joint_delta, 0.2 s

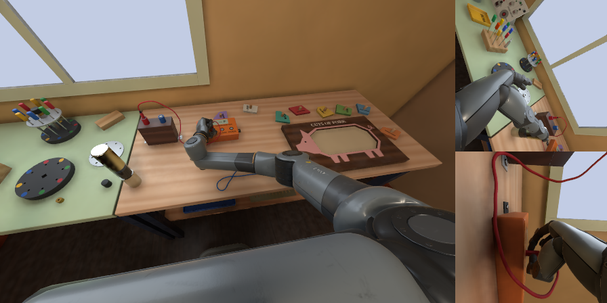R joints 51 14 -78 65 -22 -78 52, 678 -27 59, 49 -69 -53, 87 41 27, 0, tips 14 35 106, 25 55 109, 6 45 63, -14 43 56. L joints -39 31 71 118 -80 69 -115, 320 515 358, 77 -61 -18, -51 -76 41, 96, tips 17 13 122, 29 -106 123, 6 -107 125, -18 -107 121. Torso joints 758. Base. Head -9 53. Camera 121 -11 602, 59 -9 -80, -16 -99 0

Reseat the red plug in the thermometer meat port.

R497499496493502505503500t505515493i498483489m500500500r500500500 L501503499500498499503500 B500500500
